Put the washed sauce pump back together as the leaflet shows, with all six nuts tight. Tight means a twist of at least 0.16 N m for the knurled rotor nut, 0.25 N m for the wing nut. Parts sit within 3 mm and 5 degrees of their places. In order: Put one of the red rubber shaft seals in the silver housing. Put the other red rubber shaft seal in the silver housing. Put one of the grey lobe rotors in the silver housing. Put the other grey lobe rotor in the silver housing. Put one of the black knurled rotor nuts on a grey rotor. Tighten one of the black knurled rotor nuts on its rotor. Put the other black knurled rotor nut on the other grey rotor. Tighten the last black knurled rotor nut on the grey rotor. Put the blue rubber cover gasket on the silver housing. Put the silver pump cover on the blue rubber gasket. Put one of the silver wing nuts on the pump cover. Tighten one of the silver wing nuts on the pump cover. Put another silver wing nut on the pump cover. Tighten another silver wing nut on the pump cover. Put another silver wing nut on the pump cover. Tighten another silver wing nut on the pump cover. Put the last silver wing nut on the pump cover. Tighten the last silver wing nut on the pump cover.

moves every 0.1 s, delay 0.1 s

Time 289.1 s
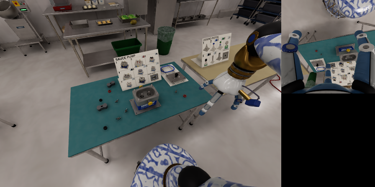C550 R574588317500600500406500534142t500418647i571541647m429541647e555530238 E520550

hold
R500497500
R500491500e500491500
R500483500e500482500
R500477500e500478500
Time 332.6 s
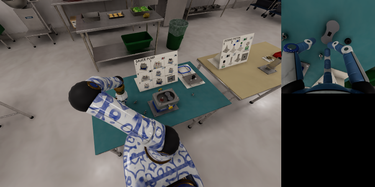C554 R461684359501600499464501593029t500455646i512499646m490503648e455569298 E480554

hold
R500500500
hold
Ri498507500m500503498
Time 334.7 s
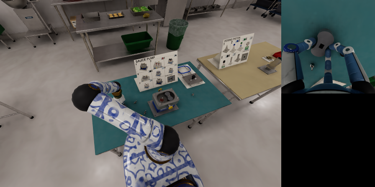C554 R457695360500600500462500592029t500455646i510506646m490506647e453575303 E480554

hold
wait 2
Rt500516501
hold
Rt500516500
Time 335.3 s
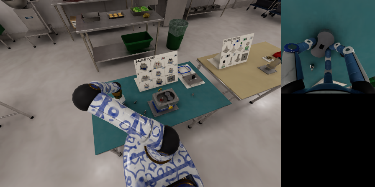C554 R457695360500600500462500592025t500461648i510506646m490506647e454574303 E480554

Rt500519497
Rt500521495i501497500m499497499
Rt500523493i501494500m499493499
Rt500525490i502489499m498488498
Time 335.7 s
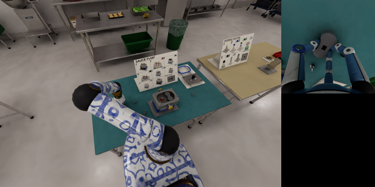C554 R457695360500600500462500592024t500469649i510510647m490511647e453574303 E480554

Rt500526489i502486498m499485498
Rt500527488i500485497m501484497
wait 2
R500494500
R503487500
R515477501e508484495
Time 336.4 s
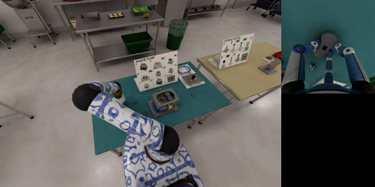C554 R457693360500600500461500592023t500470648i510510648m491510648e454572302 E480554

R528468502e513478497
R540464502500501500500e519472500
R548463502e523471502
R550463502e525472502
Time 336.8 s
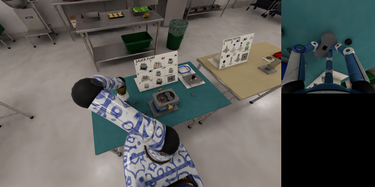C554 R471680361499600501462499593023t500470648i509510648m491510648e462561301 E480554

R550463502499501500500e526474502
R550462502
R551462503499501499500
R551463503
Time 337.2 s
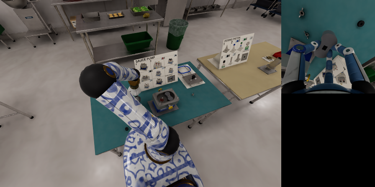C554 R493663362498600501463499593023t500470648i509510648m491510648e475549302 E480554

R551465503500501499500e522485501
R554471502500502499500e520490505
R557480502
R560491503499501499500
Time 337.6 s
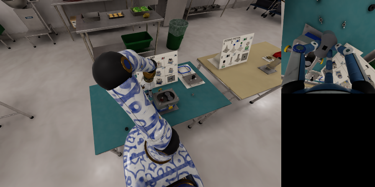C554 R516650363498600501465498594023t500470648i509510648m491510648e486542304 E480554

R558500504
R544509503e515507528
R527514501
R512509500500501499500
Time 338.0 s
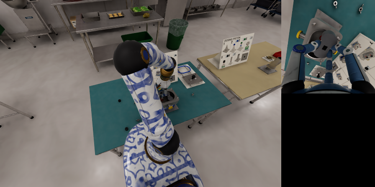C554 R538652365498600500466499594023t500470648i509510648m491510648e494544316 E480554

R504502500
R501498500500500499500
hold
R500499500
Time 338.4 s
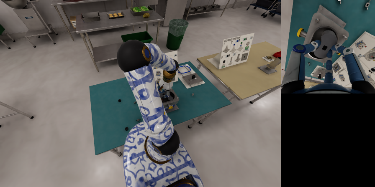C554 R540654365499600500466499594023t500470648i509510648m491510648e494545317 E480554

R500502501
R500504501499500499500
R500505500
R499506500
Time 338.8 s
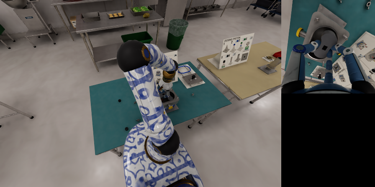C554 R540656365500600500466500594023t500470648i509510648m491510648e494546318 E480554

R500505500
R500504500
R500503500
R500503500
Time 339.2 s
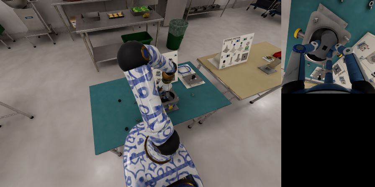C554 R540659365500600500466500594023t500470648i509510648m491510648e494547320 E480554

R500505500
R500505500
R501503500
hold
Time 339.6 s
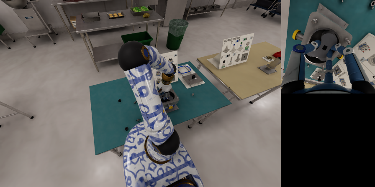C554 R540662365500600499466501594022t500470648i509510648m491510648e494548322 E480554

hold
R500504501
R500509501
R500512501
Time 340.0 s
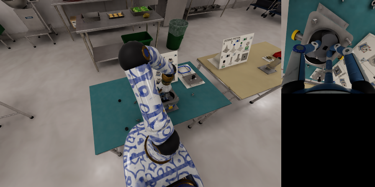C554 R540663365500600500466500594019t500471648i507508647m493509647e494549323 E480554

R500512501t500507498i504497500
R500509501t500511497i507495500
Rt500517495i509494500
Rt500525491i512493501
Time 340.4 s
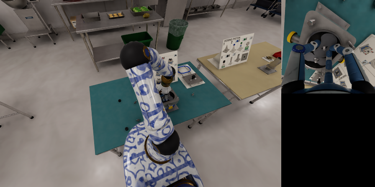C554 R540666365500600500466500594018t500467649i507506645m494506646e495550324 E480554

Rt500527489i514493502m498491499
Rt500508495i515493503
Rt500498496i516494504
Rt500490497i514492504
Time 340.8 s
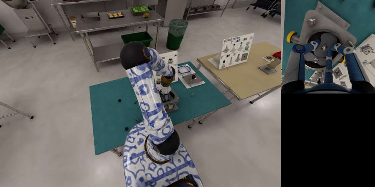C554 R540666365500600500466500594019t500466648i510506646m496506646e495550325 E480554

Rt500486498i512493503
Rt500482500i511495503
Rt500495502i510497503
Rt500504503i509499503
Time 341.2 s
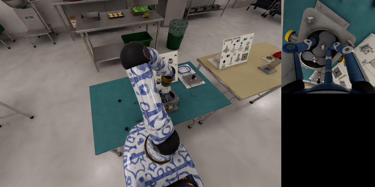C554 R540666366500600500466500594029t500451646i511504647m496504646e495550324 E480554

Rt500512503i499503499
Rt500508501i498505498
Rt500503500i499505498
Rt500498500i502504499
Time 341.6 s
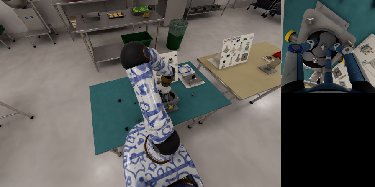C554 R540666365500600500466500594023t500460649i508507645m494505646e495550324 E480554

Ri504503501
R500502498i507502504
Ri507499504
Ri505496502
R500500500i506495502
R499497501i507495502
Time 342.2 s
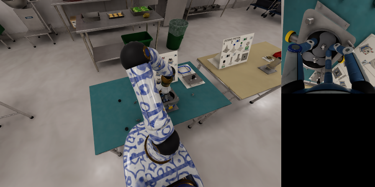C554 R540666366500600500466500594023t500458649i509505646m494504646e495550325 E480554

R499489500i508497503e495497493
R500480499i508500503e495493488
R500473498i504501501e497489484
R496472499500498500500i498503499e498488481
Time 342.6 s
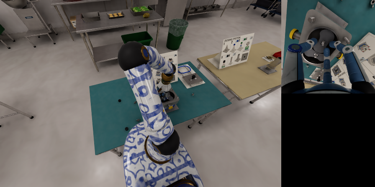C554 R539659366500600500466500594029t500458649i517504649m492498645e493547320 E480554

R485478502500486500500t500502499i495503498e497488479
R471485503500474500500t500503498i495501498
R455493505499465500500
R444500506499458500500t500502499
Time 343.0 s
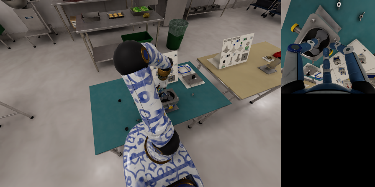C554 R527652367500600500435500576024t500461647i511506647m492497645e492542310 E480554

R440508507500456500500i499500500e490500489
R441517507500456500500e486506498
R444525506500456500500e486510506
R446531506500456501500e486513511
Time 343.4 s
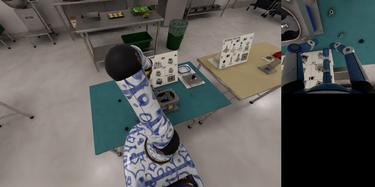C554 R501659370501600500402501518023t500462647i511506647m492497645e486544309 E480554

R447533506500456501500e485517514
R448533506500457501500e484519515
R448533505500457501500
R448533505500457501500
